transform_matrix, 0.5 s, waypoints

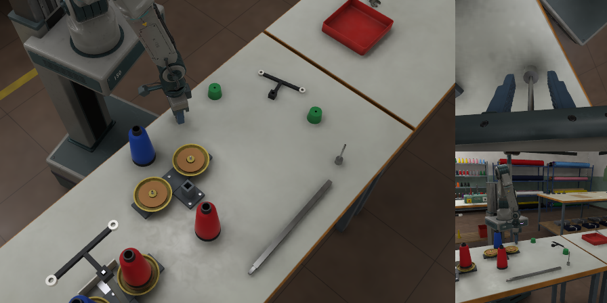R 379 -67 36, 1 1 -100, -74 67 0, 43. Base. Camera 911 -770 1264, -23 46 -86, 89 46 0
matrix: -0.667 -0.745 0.005 0.379 -0.745 0.668 0.005 -0.067 -0.007 0.000 -1.000 0.036; gripper: 0.043
base: 0.000 0.000 0.000

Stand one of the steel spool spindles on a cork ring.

matrix: -0.673 -0.739 0.007 0.379 -0.739 0.673 0.004 -0.067 -0.008 -0.002 -1.000 0.028; gripper: 0.003
